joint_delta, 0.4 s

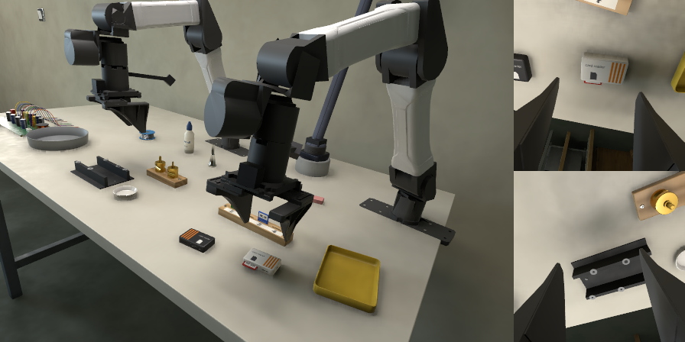R joints 1 25 75 80 90 3, 399 -294 117, 1 0 -100, 5 100 0, 75. L joints 15 27 82 63 93 25, 428 190 69, 14 1 -99, -18 98 -2, 75. Camera 774 456 335, -70 -61 -37, -68 73 10

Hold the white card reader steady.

L503502500487509528500
